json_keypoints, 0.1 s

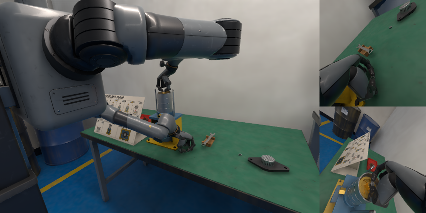R 578 12 305, 0 -2 -100, 31 95 -2, 3, tips 17 32 107, 25 61 109, 6 44 70, -13 41 62. L 523 -147 -1, 1 1 -100, -94 34 -1, 1, tips 17 -33 107, 25 -57 109, 6 -45 63, -14 -42 57. Base. Camera -94 -499 456, 74 61 -27, 62 -78 -8
{"right": {"points": [577.7, 13.9, 424.7, 574.6, 0.5, 304.9, 581.7, 22.6, 304.5], "thumb": [17.2, 32.4, 107.4], "index": [25.2, 60.7, 108.5], "middle": [5.6, 43.5, 69.9], "ring": [-13.3, 40.9, 62.2]}, "left": {"points": [521.5, -148.3, 118.7, 512.6, -143.7, -1.3, 532.6, -150.9, -1.2], "thumb": [17.2, -32.9, 106.9], "index": [24.8, -56.7, 108.6], "middle": [5.6, -44.7, 63.5], "ring": [-13.5, -42.3, 56.7]}, "base": [0.0, 0.0, 0.000]}

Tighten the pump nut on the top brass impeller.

{"right": {"points": [577.8, 15.6, 426.5, 579.0, 3.8, 306.7, 577.1, 23.7, 306.4], "thumb": [17.2, 36.2, 107.4], "index": [25.0, 60.5, 108.5], "middle": [5.6, 43.5, 75.2], "ring": [-13.5, 40.1, 66.8]}, "left": {"points": [521.9, -148.0, 117.1, 513.4, -143.6, -2.9, 532.2, -150.3, -2.8], "thumb": [18.6, -39.5, 104.7], "index": [24.9, -50.0, 105.1], "middle": [5.6, -44.7, 63.4], "ring": [-13.3, -41.6, 57.0]}}
